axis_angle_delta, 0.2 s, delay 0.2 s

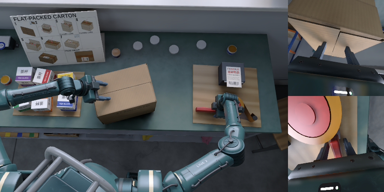R 441 -568 27, 2 1 -100, -100 5 -2, 45. L 475 -15 224, 17 -61 -77, 97 26 0, 60. Base. Camera 124 -194 1265, 30 0 -95, 2 -100 0

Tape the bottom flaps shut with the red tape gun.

right position: 0.1 -0.1 -0.1; rotation: 0.16 0.97 0.15 0.1; gripper: 0.5
left position: 0.0 -0.1 -0.5; rotation: 0.60 0.75 -0.28 0.5; gripper: 6.0
base: 0.0 0.0 0.0
